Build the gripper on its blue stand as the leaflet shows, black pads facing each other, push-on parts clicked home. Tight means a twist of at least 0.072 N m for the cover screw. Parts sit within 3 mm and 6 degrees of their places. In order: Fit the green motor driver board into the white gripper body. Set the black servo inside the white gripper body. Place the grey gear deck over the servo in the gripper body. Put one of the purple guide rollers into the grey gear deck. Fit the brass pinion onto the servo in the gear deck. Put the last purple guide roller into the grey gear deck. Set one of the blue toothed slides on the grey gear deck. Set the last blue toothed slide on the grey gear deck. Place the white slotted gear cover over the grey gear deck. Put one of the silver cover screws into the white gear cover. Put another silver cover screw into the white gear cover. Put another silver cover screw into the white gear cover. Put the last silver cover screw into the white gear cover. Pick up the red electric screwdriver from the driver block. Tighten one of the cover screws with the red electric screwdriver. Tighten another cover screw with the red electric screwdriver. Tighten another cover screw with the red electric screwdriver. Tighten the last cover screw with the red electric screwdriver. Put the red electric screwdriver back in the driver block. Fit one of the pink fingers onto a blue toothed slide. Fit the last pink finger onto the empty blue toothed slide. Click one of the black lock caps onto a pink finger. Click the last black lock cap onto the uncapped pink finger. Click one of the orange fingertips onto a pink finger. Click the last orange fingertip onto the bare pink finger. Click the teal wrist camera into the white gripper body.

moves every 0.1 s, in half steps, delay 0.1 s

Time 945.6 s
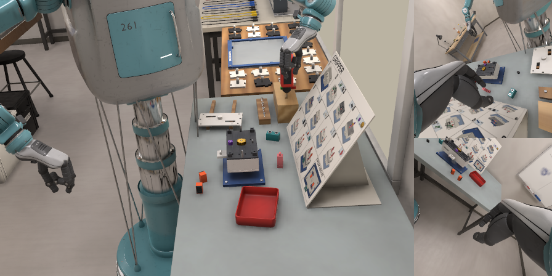C531 R397663478500600500598500480010t515529625i515564625m507544574e327585526 L555648585494600498574506566016t515474624i515431625m507457574e548598663

L550572566502504499500e485510511
L544578562501500498500
L537582560501494498500
L531586553503486497500
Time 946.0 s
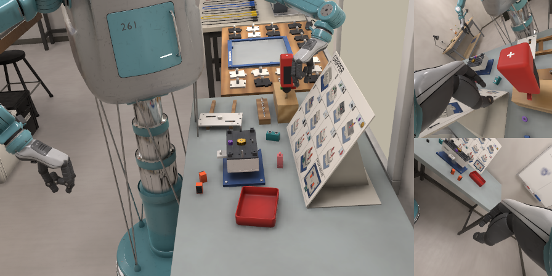C531 R397663478500600500598500480010t515529625i515564625m507544574e327585526 L564664598494600498574506567016t515474624i515431625m507457574e544601665

L527590548503480495500
L519588536503476495500
L512582526503474495500
L505568515502474493500
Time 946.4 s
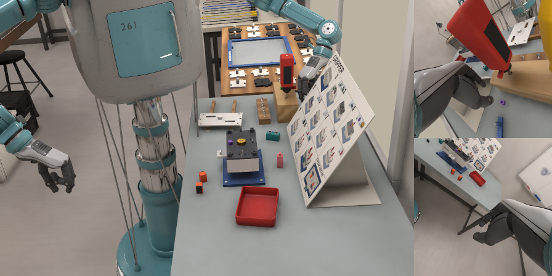C531 R397663478500600500598500480010t515529625i515564625m507544574e327585526 L569683606497600499562503578016t515474624i515431625m507457574e539609665

L502552506503478495500
L501540502501486498500
L500532500499492498500
L500522500
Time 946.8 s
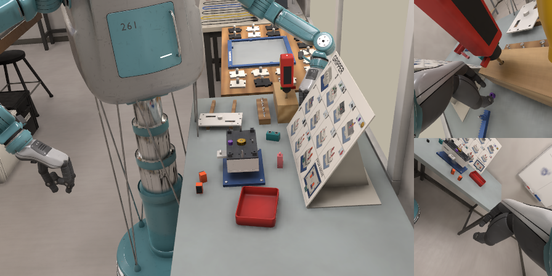C531 R397663478500600500598500480010t515529625i515564625m507544574e327585526 L569692607499600499553501585016t515474624i515431625m507457574e535613664

hold
hold
L502510501
L505520503
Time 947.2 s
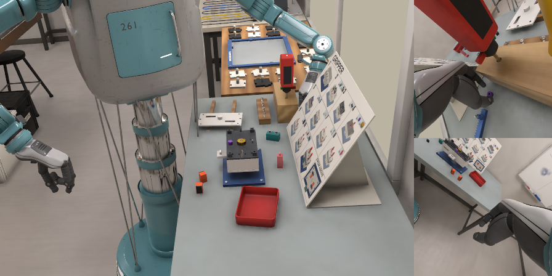C531 R397663478500600500598500480010t515529625i515564625m507544574e327585526 L570694607500600499552501585016t515474624i515431625m507457574e535614663

L502522501
L500516500
L500508500
L500502500502500499500
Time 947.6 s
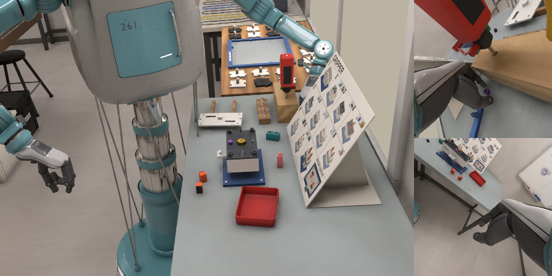C531 R397663478500600500598500480010t515529625i515564625m507544574e327585526 L570697608500600499552501585016t515474624i515431625m507457574e535616661

hold
hold
L501500502
L501498502t500498500i500502500m500500498e505494503
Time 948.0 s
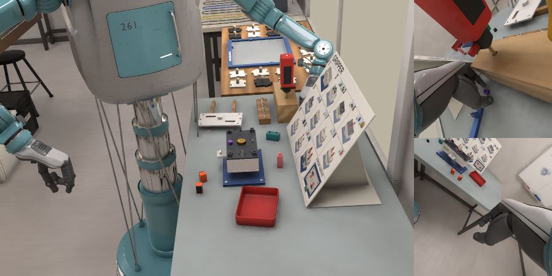C531 R397663478500600500598500480010t515529625i515564625m507544574e327585526 L570697608500600500553500585016t515474624i515431625m507457574e535616661

Lm500500497
Lt500498500
Lm499500502
Lt500496500i500503500
hold
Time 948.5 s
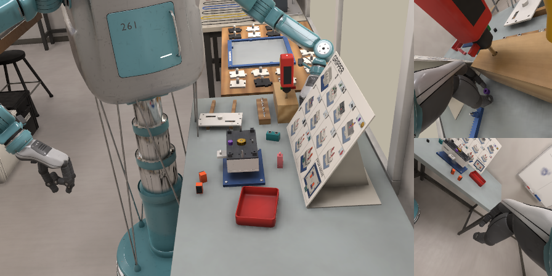C531 R397663478500600500598500480010t515529625i515564625m507544574e327585526 L570697608500600500553500585012t515472624i515433625m506457573e536615662

Lt500496500i500503500
Lt500497500i500503500
Lt500497500i500503500
Lt500497500i500503500
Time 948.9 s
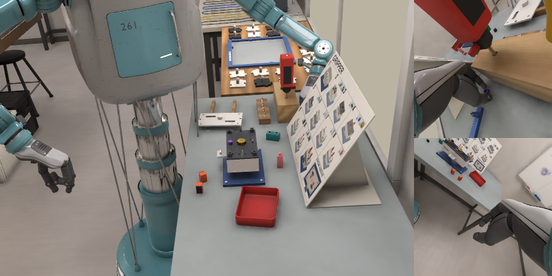C531 R397663478500600500598500480010t515529625i515564625m507544574e327585526 L570697608500600500553500585006t516467624i516437625m506457574e536615662

Lt500497500i500504500
Lt499497500
Lt499496500i500504500
Lt500498499i500502499m500500499
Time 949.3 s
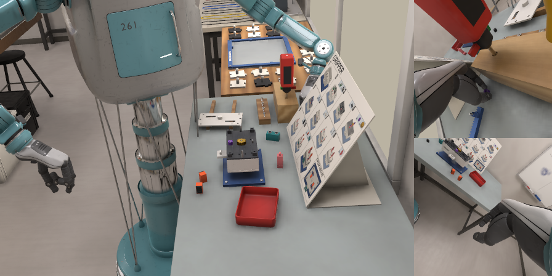C531 R397663478500600500598500480010t515529625i515564625m507544574e327585526 L570697608500600500553500585002t515465624i516439625m506457574e536615662

Lm500500498
Lm500500497
Lt501496499i501503499m500500497
Li500503500m500500497
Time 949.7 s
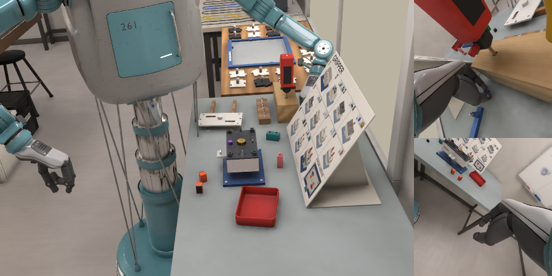C531 R397663478500600500598500480010t515529625i515564625m507544574e327585526 L570697608500600500553500585002t515465624i516440625m506456572e536615662

hold
hold
Le488514495
Le476530489
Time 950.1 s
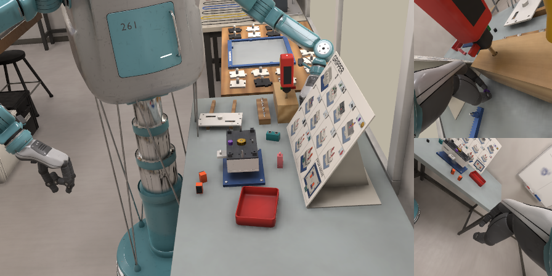C531 R397663478500600500598500480010t515529625i515564625m507544574e327585526 L570697608500600500553500585001t516464624i515439626m506456570e535616661

L499500498e471536482
L499492498e474530485
L500472500500502500500e486510502
L500448500500504500500
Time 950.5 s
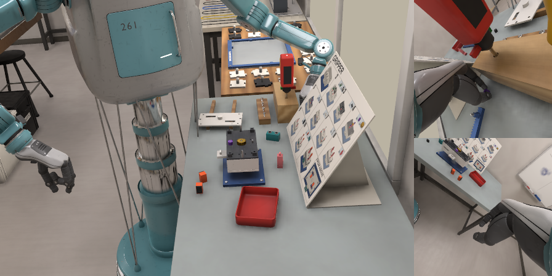C531 R397663478500600500598500480010t515529625i515564625m507544574e327585526 L570695608500600500553500585001t516464624i515439626m506456570e530622659

L499424498501508502500
L498406492501510504500
L494396487501512504500
L490392482499514504500
